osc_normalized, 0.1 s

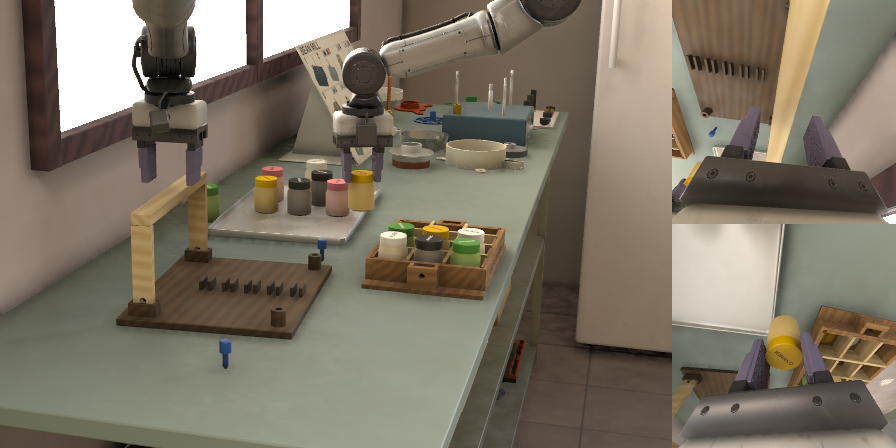R 113 -89 116, 0 -1 -100, -78 -63 0, 39. L 198 310 179, 0 0 -100, 93 36 0, 55. Base. Camera -806 1523 539, 50 -83 -27, -85 -52 2

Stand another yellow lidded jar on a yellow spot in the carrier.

[-0.145, 0.015, 0.019, 0.002, -0.009, 0.067, 0.37, 0.000, 0.000, 0.000, 0.000, 0.000, 0.000, -0.17, 0.000, 0.000, 0.000]
